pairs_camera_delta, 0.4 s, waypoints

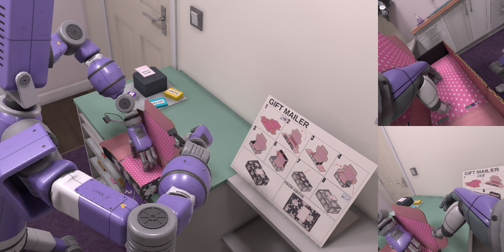R -9 38 1189, -46 12 88, 73 -51 45, 57, tips 15 11 125, 21 83 125, 4 82 125, -13 83 122. L -181 129 1414, -4 78 62, -62 -51 60, 64, tips 15 -10 124, 21 -91 126, 4 -87 124, -13 -92 121. Base. Camera 1817, 1 -77 -64

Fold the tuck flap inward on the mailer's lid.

R: position x=+20 y=-43 z=+36 rotation rx=+7.2 ry=-3.3 rz=+12.5 grip=+1 thumb thumb_x=+0 thumb_y=+0 thumb_z=+0 index index_x=+0 index_y=+0 index_z=+0 middle middle_x=+0 middle_y=+0 middle_z=+0 ring ring_x=+0 ring_y=-1 ring_z=+0 | L: position x=-4 y=+10 z=+10 rotation rx=-0.6 ry=-0.3 rz=+0.3 grip=+9 thumb thumb_x=-1 thumb_y=+7 thumb_z=+0 index index_x=+0 index_y=+0 index_z=+0 middle middle_x=-1 middle_y=-4 middle_z=+1 ring ring_x=+0 ring_y=+0 ring_z=+0
